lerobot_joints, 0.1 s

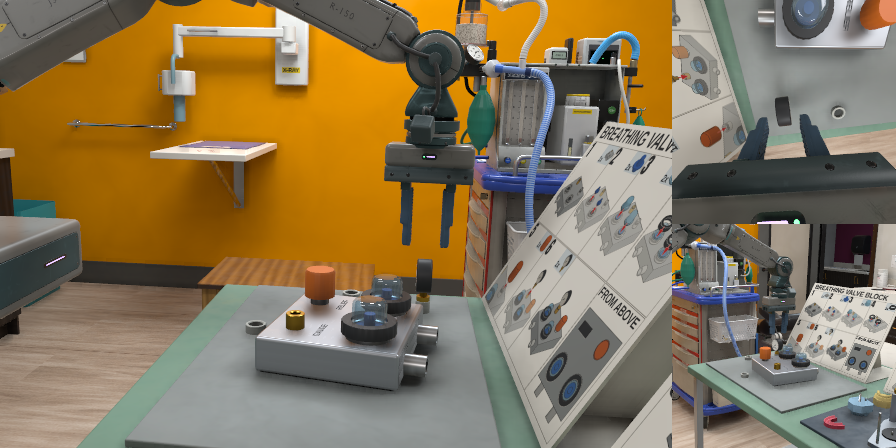R joints -24 53 -27 68 23 64 92, 692 112 112, 0 0 -100, -100 9 0, 38. Torso joints 564. Base. Camera 642 -716 290, -8 98 -20, 100 9 3
{"j1.pos": -24.4, "j2.pos": 52.8, "j3.pos": -27.0, "j4.pos": 68.4, "j5.pos": 23.5, "j6.pos": 64.0, "j7.pos": 91.8, "grip.pos": 34, "t1.pos": 564.2, "forward.pos": 0.0, "left.pos": 0.0, "turn_left.pos": 0.0}

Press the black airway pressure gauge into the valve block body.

{"j1.pos": -24.2, "j2.pos": 52.9, "j3.pos": -26.4, "j4.pos": 68.3, "j5.pos": 23.3, "j6.pos": 63.6, "j7.pos": 90.1, "grip.pos": 34, "t1.pos": 564.2, "forward.pos": 0.0, "left.pos": 0.0, "turn_left.pos": 0.0}
